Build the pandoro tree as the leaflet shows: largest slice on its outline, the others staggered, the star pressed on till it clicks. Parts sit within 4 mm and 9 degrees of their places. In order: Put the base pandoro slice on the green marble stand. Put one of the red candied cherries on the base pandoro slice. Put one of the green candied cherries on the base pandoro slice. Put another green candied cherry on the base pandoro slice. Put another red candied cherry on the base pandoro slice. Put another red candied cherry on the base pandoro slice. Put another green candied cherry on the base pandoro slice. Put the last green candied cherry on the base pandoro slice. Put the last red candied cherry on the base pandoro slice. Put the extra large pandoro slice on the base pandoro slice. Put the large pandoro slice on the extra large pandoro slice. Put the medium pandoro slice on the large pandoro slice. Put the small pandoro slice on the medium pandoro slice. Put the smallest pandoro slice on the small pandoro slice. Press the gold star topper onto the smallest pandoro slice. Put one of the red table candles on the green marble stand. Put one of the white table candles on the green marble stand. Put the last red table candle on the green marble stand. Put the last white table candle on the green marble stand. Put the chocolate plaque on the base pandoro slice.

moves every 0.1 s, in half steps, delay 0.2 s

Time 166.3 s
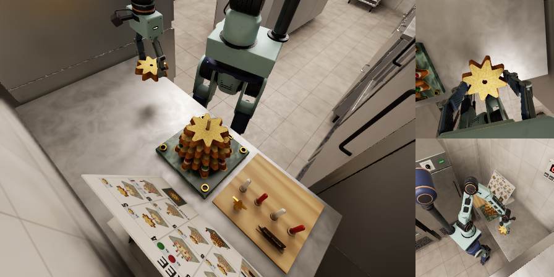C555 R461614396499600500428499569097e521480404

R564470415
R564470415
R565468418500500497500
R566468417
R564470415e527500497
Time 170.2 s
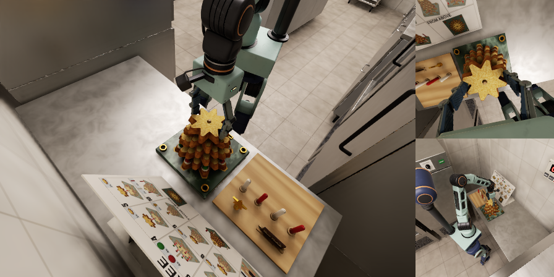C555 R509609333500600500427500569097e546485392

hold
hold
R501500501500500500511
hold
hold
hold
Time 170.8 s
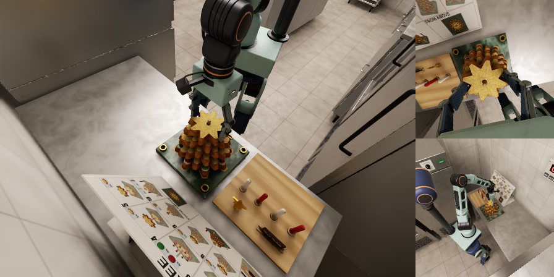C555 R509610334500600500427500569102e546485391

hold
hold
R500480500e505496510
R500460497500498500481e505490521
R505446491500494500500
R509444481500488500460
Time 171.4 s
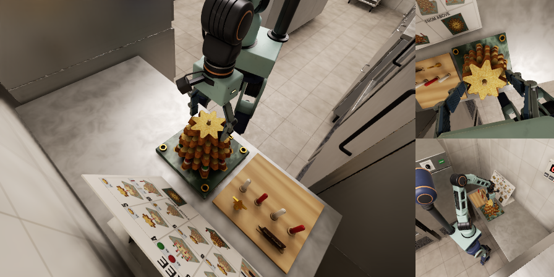C555 R509607333500600500427500569108e547484394

R517460467500478500500
R522482458500468500464
R522500455501464501500
R521510460500464500475
R522514461500462500500
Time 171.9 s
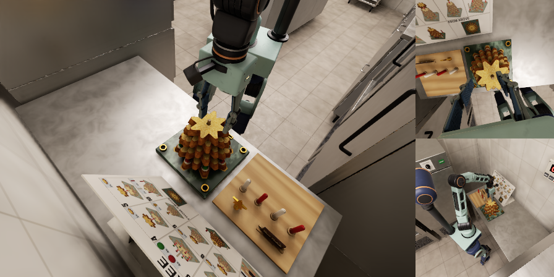C555 R514597326500600500415500553051e547484393

R518516462500462500486
R518518462499462499500
R520522464499462499500
R518522465499464501500
R518522465499464501500
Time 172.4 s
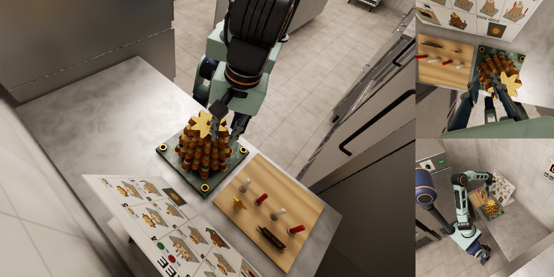C555 R519602315501600500402501519030e547489385

R518522465499462499500
R517522467499462499500
R518524465499462501500e506522473
R518524465499464501500e507524471
R518522465500464500500
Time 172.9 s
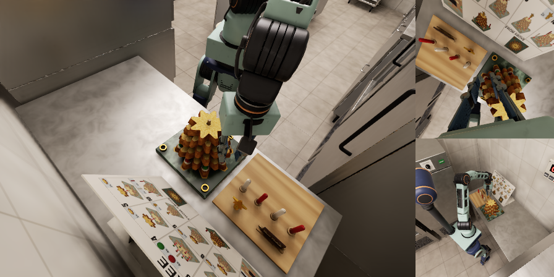C555 R524607307501600500401501487030e547493379

R516522465499462499500
R518524465499462499500
R517524467499464501500
R520528464499462501500
R520532464500464500500
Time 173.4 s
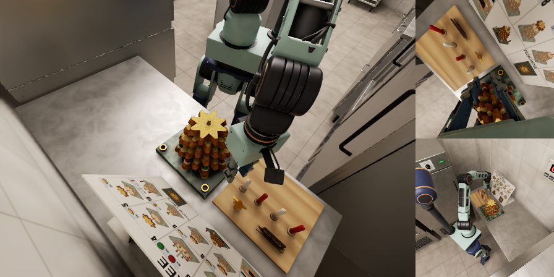C555 R529615296500600501413500450030e547501369

R518540465499470499500
R517546467499476499500
R512540478
R505528488497496500500
hold
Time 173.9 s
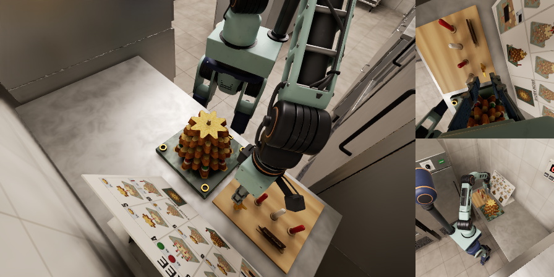C555 R534625287500600501431501428030e546511361

R500504500
hold
hold
hold
R504510504
R507522507
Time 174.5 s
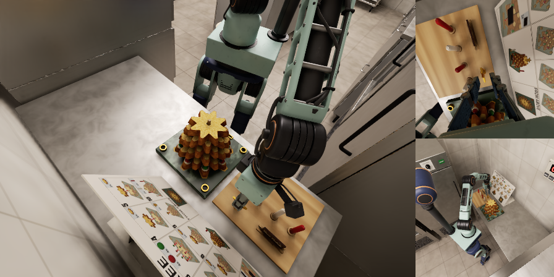C555 R535628286500600500431500427030e546512361

R507534504
R501538501
R499536499
R500532500
R501522499
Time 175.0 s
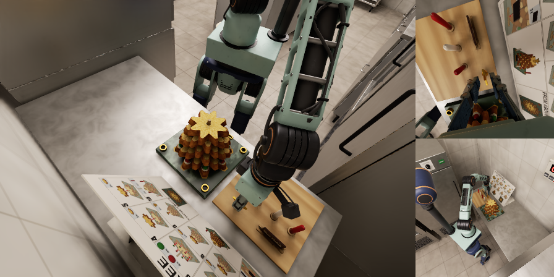C555 R535635287500600500431500427030e546515358

R500514500
R500508500
hold
hold
R500498500501500501470
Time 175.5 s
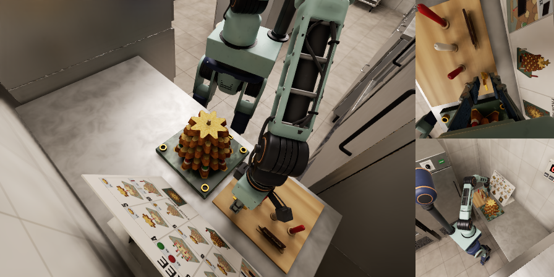C555 R536640287500600500431500427030e546517357

hold
hold
hold
hold
hold
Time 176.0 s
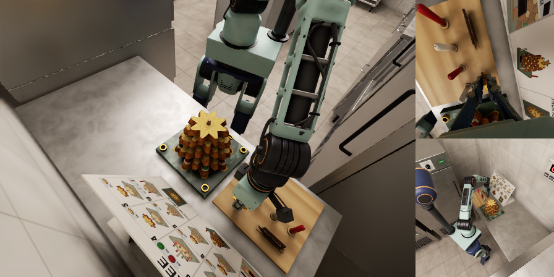C555 R536640287500600500431500427006e546517357

hold
hold
R500482500e506490508
R500458500e506478514
R499428504e501462525
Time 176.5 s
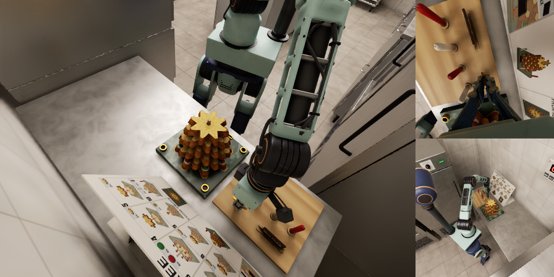C555 R536640287500600500431500427005e547517358

R495410509e499452534
R491398519e496444543
R486398527e495442547
R478404542e491442554
R468412555e487440561
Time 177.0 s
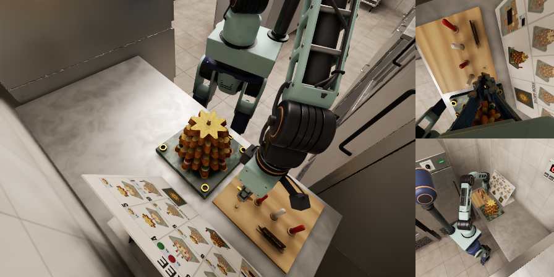C555 R534617290500600500431499427005e546503368

R460428570
R454442580503500500500
R450460590
R447472593
R449478591503502500500
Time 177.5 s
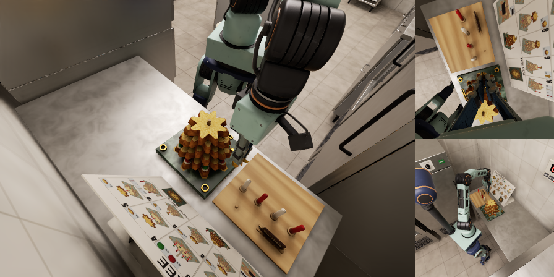C555 R524597307500600500431500427005e542487387

R452480584
R459486571
R468494555
R480506533
R489514517
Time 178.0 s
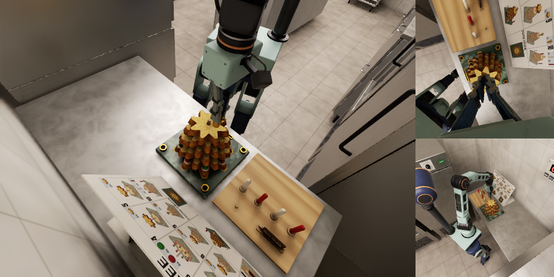C555 R512591330500600500431500428005e537479404

R496510507
hold
R500500500
hold
hold
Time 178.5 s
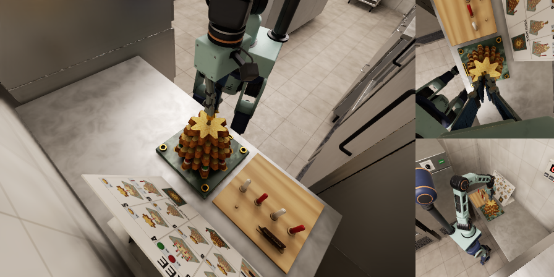C555 R510593334500600501431501428005e536479404

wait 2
R499502499
R499506499500498500500
R500510497
R501512499
R500512500
R499510501
R500510500
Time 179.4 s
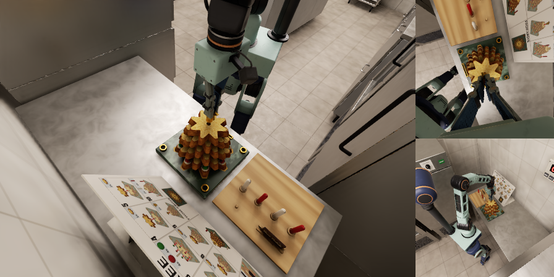C555 R510595333500600501431501427005e536479402

R500512500
R499510499
hold
hold
hold
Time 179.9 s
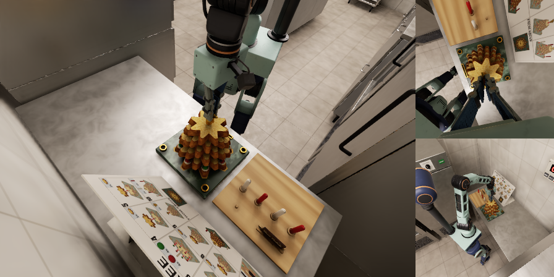C555 R510598333500600501431501427005e536480401

R500502500
R500504500
R499506499
R499508499
R499510499
R499514499
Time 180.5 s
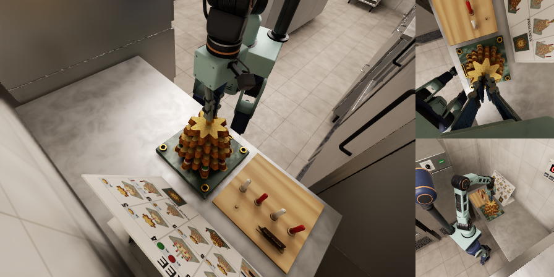C555 R510598333500600501431501427005e536480401

R499516499
R499520499
R499522499
R499524499
R499526499
R498502496
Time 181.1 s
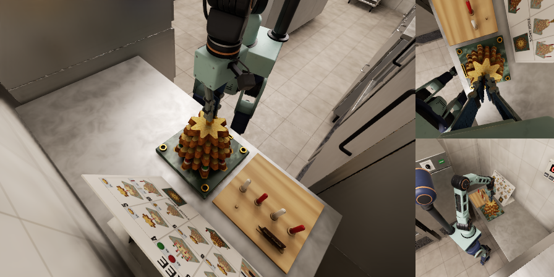C555 R510599333500600501431500427005e536480401

R500502497
hold
hold
hold
hold
R499502499
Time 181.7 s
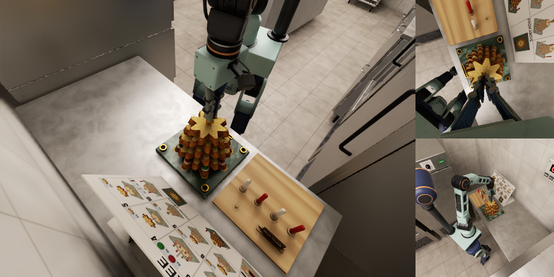C555 R510599333500600501431501427005e536480401

R499500499
hold
R499498499
hold
hold
hold
hold
hold
R499498499500500500518
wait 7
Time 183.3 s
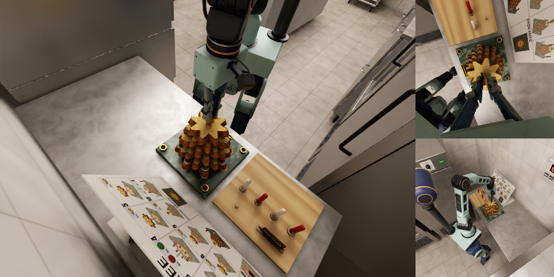C555 R509598333500600501431500427024e536480401

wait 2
R501482501
R501462501
R500454500
R503458497
R512474487
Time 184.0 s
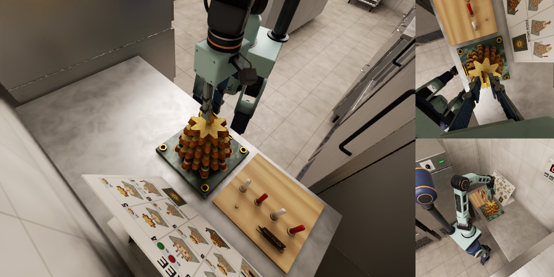C555 R510593333500600501431501427024e536478405

R525494476501502501503
R539518460501510501500
R553538448500516500504
R561550439499524499500
R565554435499530499500
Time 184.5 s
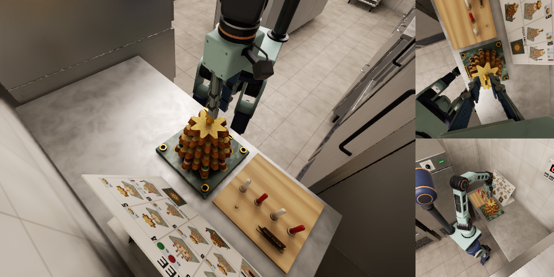C555 R515590328499600501429500430027e538479402

R568556435497532500500
R569558433497532500500e543542436
R565556435497532500500
R565554435499532499500
R567554436499530499500
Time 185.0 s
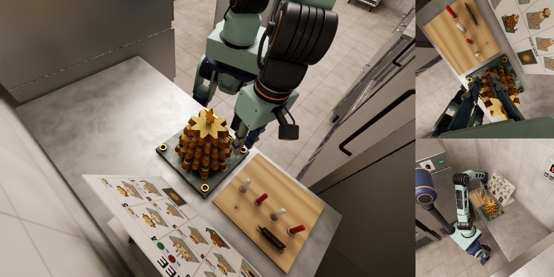C555 R534606309499600501411500454028e548491381

R563550441497526500500
R550546451497518500500
R538540462497510500500
R522532476
R511522488
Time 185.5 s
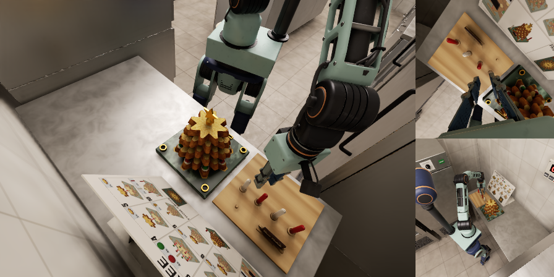C555 R550619295499600501403500475028e556503369

R504512496499500499500
R500504500
hold
hold
hold
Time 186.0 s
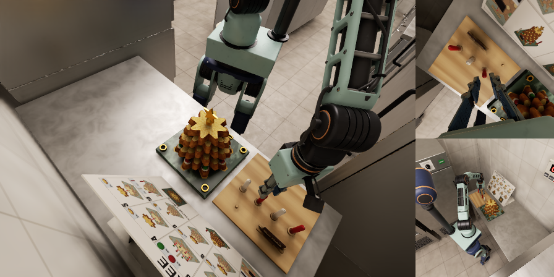C555 R553624292500600501403500476028e557508366

hold
hold
hold
R499498499
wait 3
R500508500
R501516499
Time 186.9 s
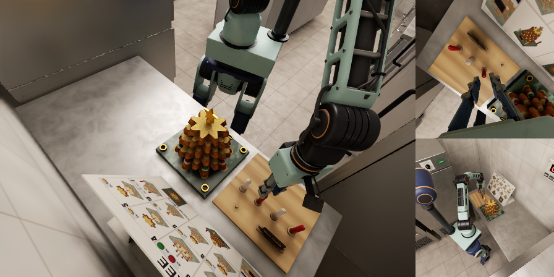C555 R553624292500600500403500476028e557508366

R501522499
R501522499
R500530500
R500536500
R500530500
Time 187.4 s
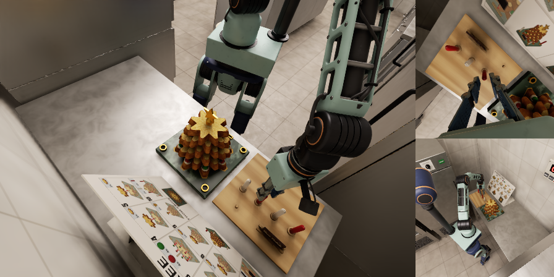C555 R553630291500600500403500476028e557511364

R500520500
R500510500
hold
hold
R500500500500500500483
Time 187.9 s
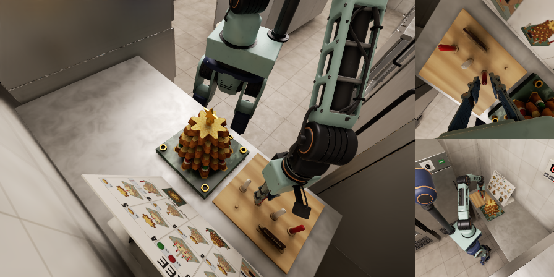C555 R553635291500600500403500476028e557513362

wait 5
R500500500500500500497
hold
hold
R500480500e506490508
R496460502e504480517
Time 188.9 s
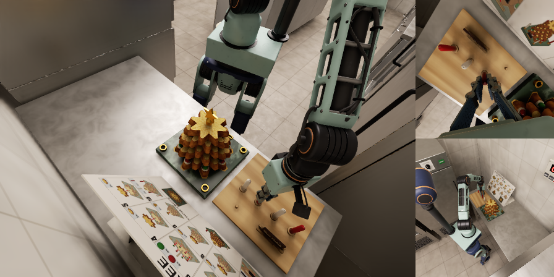C555 R553635291500600500403500476013e557513362

R482446505
R461446510
R434454513
R410470518
R396484521
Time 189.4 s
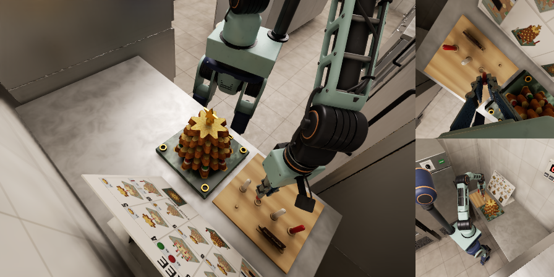C555 R547623293500600500403500476013e554506367

R393496521
R395502520
R392506523e455498496
R391506527e456500498
R396506530
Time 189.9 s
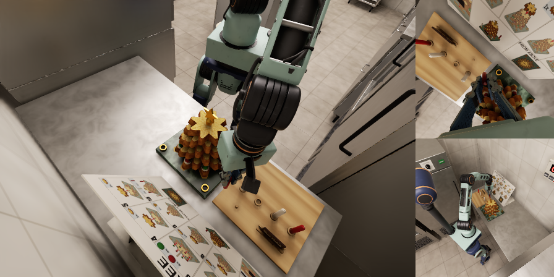C555 R518621298500600500403500476013e540502368

R397506535
R400506544
R405506556
R419504567
R435504579
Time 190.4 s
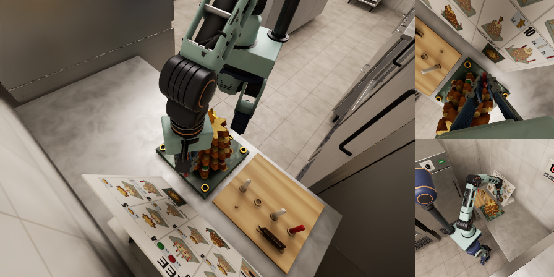C555 R490622308500600500403500476013e526501370

R457506582
R471508576e490478526
R478510562
R486514539
R492516520
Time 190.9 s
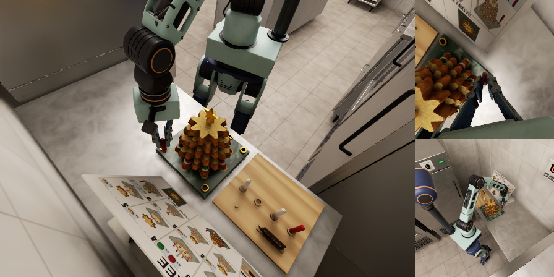C555 R476624329500600500403500476013e520495378

R498512509
hold
hold
hold
hold
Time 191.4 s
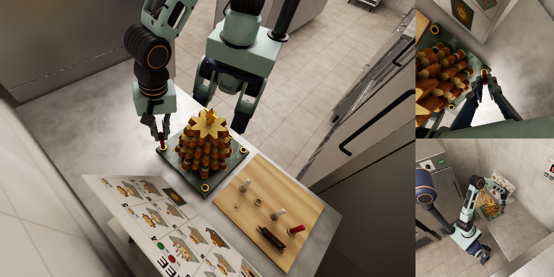C555 R475627333500600500403500476013e519495378

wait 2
R500502497
R501506496501500501500
R503510494500500503500
R503510497
R501508499
R500508500
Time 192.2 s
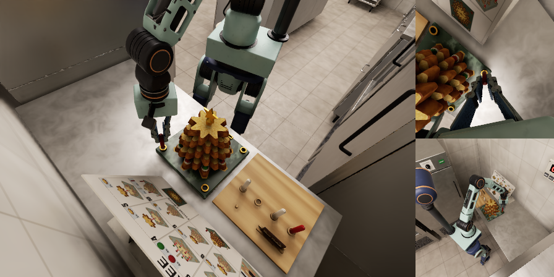C555 R475628332499600500403499476013e519496377

R500508500
R500510500
R500510500
R500508500
R500506500
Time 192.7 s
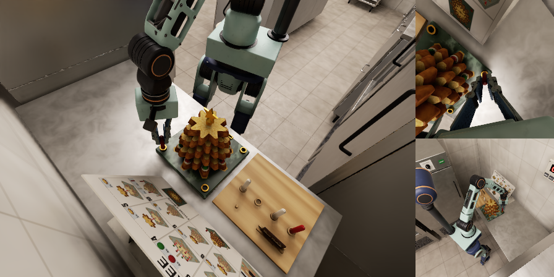C555 R475631332499600501403499476013e519497375

R500504500
hold
hold
R500500500500500500513
hold
hold
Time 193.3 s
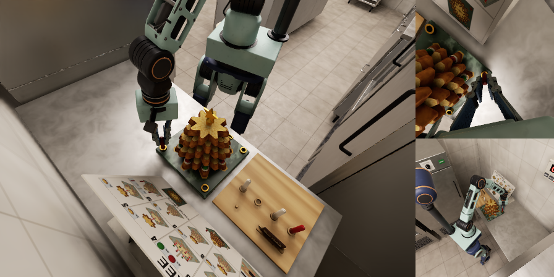C555 R475632332499600500403499476013e518498375

hold
hold
hold
R500484500
R500466500
R500456497
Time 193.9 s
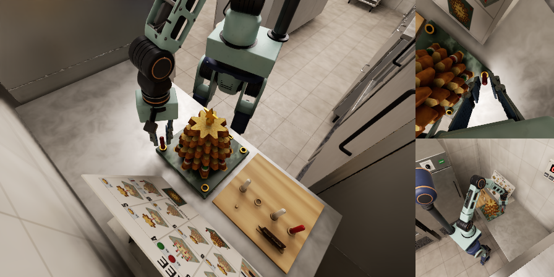C555 R475632332499600501403499476026e519497376

R502458491
R509466473500502500500
R516478450500504500500
R524490430501508499500
R533498419501512499500
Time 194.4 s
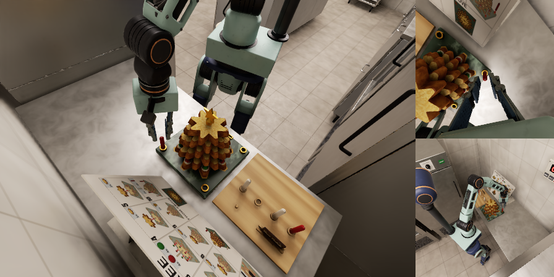C555 R476621328499600500403499477026e522495378

R552502423500514500500
R571502435499516501500e544520473
R587500450497516500500e553512484
R595500465499518499500
R599500475499518499500
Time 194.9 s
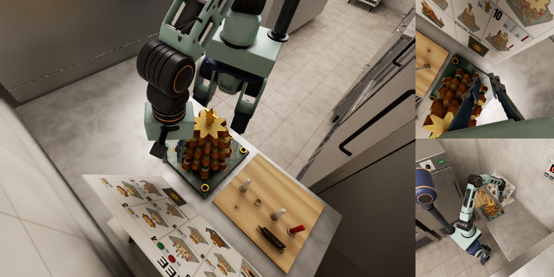C555 R490621309499600501401499490026e532501369

R601502482499518499500
R603502486499518499500
R603502489499516499500
R599500490501514499500
R592500492501512499500
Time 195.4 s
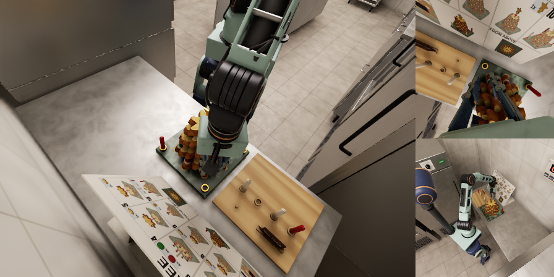C555 R518621303499600500400499507026e546500370

R578506493499508499500e543504504
R562510495499506499500
R538514497
R518514498
R506510500
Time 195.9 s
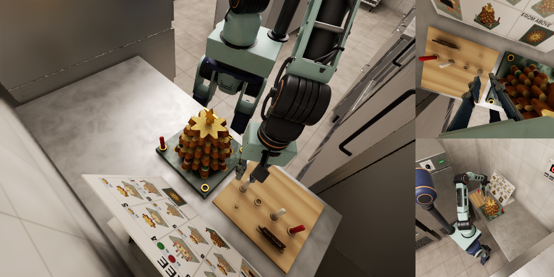C555 R540622301500600500401500516026e556502371

hold
hold
hold
hold
R504510504
R507520507
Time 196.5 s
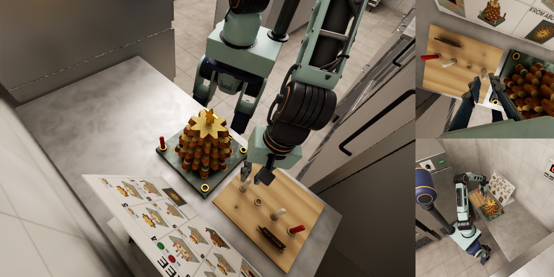C555 R541624301500600500401500516026e556502371

R507530504
R504532501
R500532500
R499526501
R499520499
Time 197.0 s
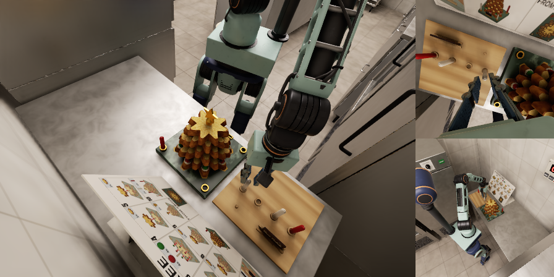C555 R542631302500600500401500516026e557505368

R500514500
hold
hold
R501500499
R501500499500500500485
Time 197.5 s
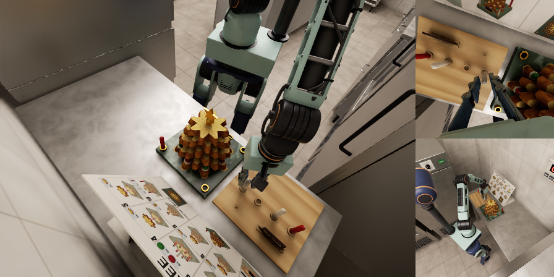C555 R542635302500600500401500516026e557507367

R500500500
hold
hold
hold
hold
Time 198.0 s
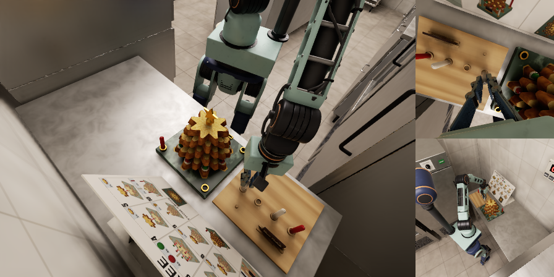C555 R542635302500600500401500516013e557507367

R500500500500500500497
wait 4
R500482500
R500462503
R501444517
R502438537
R501448564
R502464589
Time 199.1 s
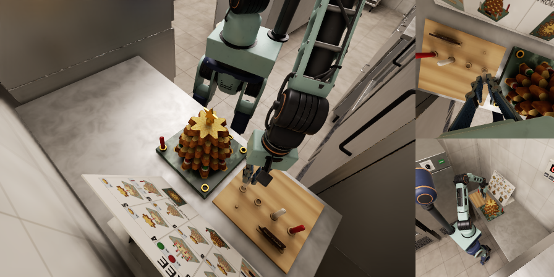C555 R542626304500600500401500516013e556499374

R501482602e499448569
R499494608e496456567
R489502607e486460563
R475502607503500500500e476464559
R459502598
